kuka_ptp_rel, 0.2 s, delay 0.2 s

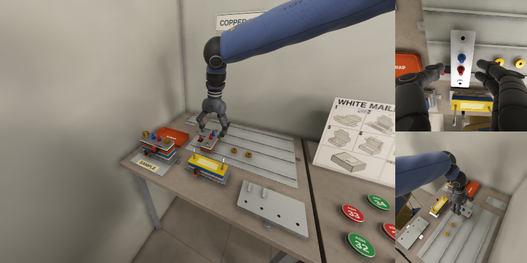R joints 130 16 -120 106 -62 32 -72, 713 4 86, 0 0 -100, -35 -94 0, 70, tips 0 -48 177, 15 44 178, -15 44 178. Torso joints 440. Base. Head 7 34. Camera 144 7 470, 82 10 -56, 12 -99 0

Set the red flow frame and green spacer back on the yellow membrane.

PTP_REL {A1 -0.55, A2 -0.05, A3 -0.14, A4 0.03, A5 0.21, A6 -0.59, A7 0.08}
GRIP(68.4)
